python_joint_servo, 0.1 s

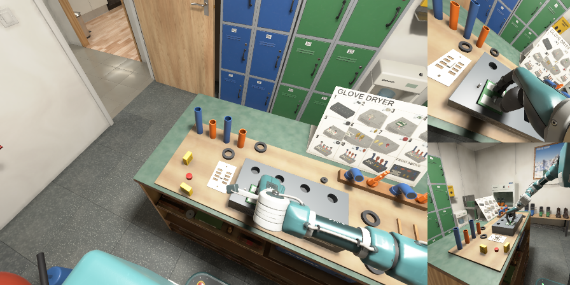R joints 54 35 -97 120 9 -82 98, 431 -8 100, 6 6 -100, 100 -3 6, 7, tips 15 35 124, 23 56 126, 6 57 125, -10 43 56, -22 42 51. Torso joints 878. Base. Camera 123 27 732, 56 25 -79, 40 -92 0
arm.servo_j([0.935, 0.614, -1.690, 2.088, 0.152, -1.427, 1.710])
arm.gripper.move(0.007)
arm.move_thumb(0.015, 0.035, 0.124)
arm.move_index(0.023, 0.056, 0.126)
arm.move_middle(0.006, 0.057, 0.125)
arm.move_ring(-0.010, 0.043, 0.056)
arm.move_little(-0.022, 0.042, 0.051)
torso.move(0.878)
base.move(0.000, 0.000, 0.000)

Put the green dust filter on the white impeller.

arm.servo_j([0.937, 0.602, -1.689, 2.071, 0.176, -1.431, 1.697])
arm.gripper.move(0.000)
arm.move_thumb(0.017, 0.053, 0.117)
arm.move_index(0.021, 0.045, 0.121)
arm.move_middle(0.006, 0.048, 0.121)
arm.move_little(-0.021, 0.042, 0.051)
